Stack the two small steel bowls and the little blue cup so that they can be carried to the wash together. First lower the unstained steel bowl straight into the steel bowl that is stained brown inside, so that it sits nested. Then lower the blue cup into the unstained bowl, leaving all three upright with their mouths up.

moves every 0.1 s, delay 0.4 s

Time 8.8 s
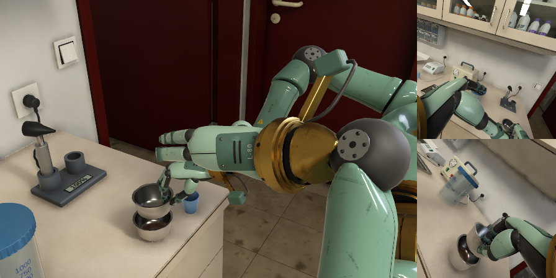C530 R480623404459591508411458517000t512532604i517545605m504544605e549566436 L499557348487547588599499515081t513510603i518411604m503411605e522580278

hold
R501503499501500500500
R500506498502500499500
R500508499502500499500
R501508500
R502509500
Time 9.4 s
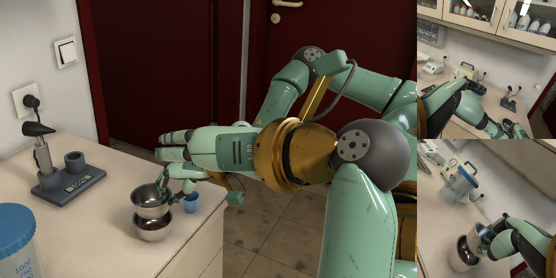C530 R479623404459591508411458517000t512532604i517545605m504544605e549566436 L499557348487547588599499515081t513510603i518411604m503411605e522580278

R502509501500502500500
R501505499500508500500
R500502495500514500500
R499500494500517500500
R499500494500518500500
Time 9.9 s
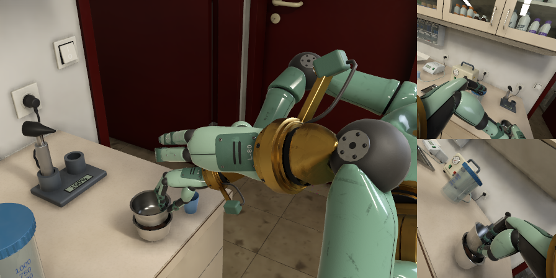C530 R478628404460591510410459516000t512532604i517545605m504544605e547569434 L499557348487547588599499515081t513510603i518411604m503411605e522580278

R499500495500518501500
R499500496500516501500
R502500500500503500500
R504501504500488500500
R505502507500482500500
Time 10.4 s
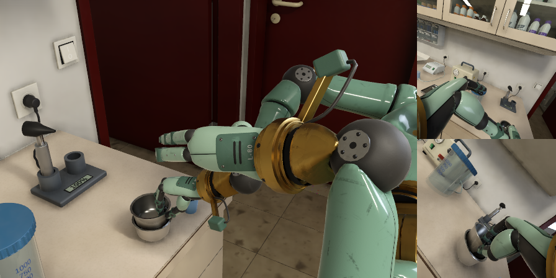C530 R477630402465591520417460538000t512532604i517545605m504544605e543572424 L499557348487547588599499515081t513510603i518411604m503411605e522580278

R505502507500483500500
R504503504500490500500
R502504500
hold
hold
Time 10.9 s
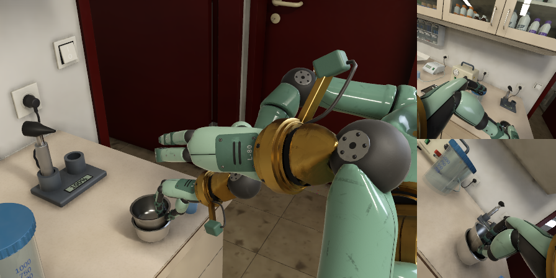C530 R477630402464591519416459536000t512532604i517545605m504544605e543572425 L499557348487547588599499515081t513510603i518411604m503411605e522579279

hold
hold
hold
R502500501
R502500501
